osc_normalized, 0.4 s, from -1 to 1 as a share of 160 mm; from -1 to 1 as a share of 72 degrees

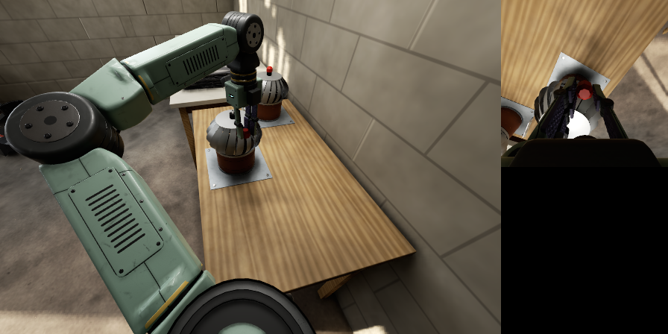R 724 -44 1013, 0 -1 -100, -61 79 0, 27. Base. Head -6 45. Camera 237 -8 1349, 70 -7 -71, -10 -99 0

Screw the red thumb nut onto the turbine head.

[0.230, 0.064, 0.169, 0.001, 0.000, 0.223, 0.98, 0.000, 0.000, 0.000, 0.000, 0.000]
